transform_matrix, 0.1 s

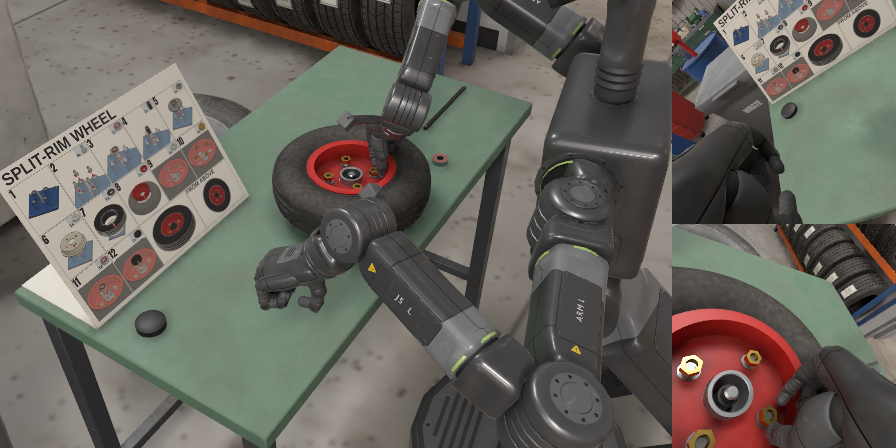R 411 -51 83, 0 1 -100, 58 -81 -1, 10, tips 13 28 125, 15 61 125, 6 44 74, -10 40 66, -21 39 60. L 372 421 169, 1 0 -100, -100 0 -1, 9, tips 18 -30 106, 18 -65 108, 6 -43 74, -10 -40 66, -21 -39 59. Base. Camera 42 1039 940, 29 -69 -66, -92 -39 0
right matrix: 0.812 0.583 -0.001 0.411 0.583 -0.812 0.008 -0.051 0.004 -0.007 -1.000 0.083; gripper: 0.010; thumb: 0.013 0.028 0.125; index: 0.015 0.061 0.125; middle: 0.006 0.044 0.074; ring: -0.010 0.040 0.066; little: -0.021 0.039 0.060
left matrix: 0.000 -1.000 0.006 0.372 -1.000 0.000 0.001 0.421 -0.001 -0.006 -1.000 0.169; gripper: 0.009; thumb: 0.018 -0.030 0.106; index: 0.018 -0.065 0.108; middle: 0.006 -0.043 0.074; ring: -0.010 -0.040 0.066; little: -0.021 -0.039 0.059
base: 0.000 0.000 0.000

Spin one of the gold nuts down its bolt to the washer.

right matrix: 0.813 0.582 0.000 0.422 0.582 -0.813 0.006 -0.044 0.004 -0.005 -1.000 0.083; gripper: 0.007; thumb: 0.015 0.030 0.125; index: 0.015 0.063 0.125; middle: 0.007 0.044 0.074; little: -0.021 0.039 0.059
left matrix: 0.000 -1.000 0.005 0.371 -1.000 0.000 0.001 0.421 -0.001 -0.005 -1.000 0.169; gripper: 0.010; index: 0.018 -0.064 0.108; little: -0.022 -0.039 0.059
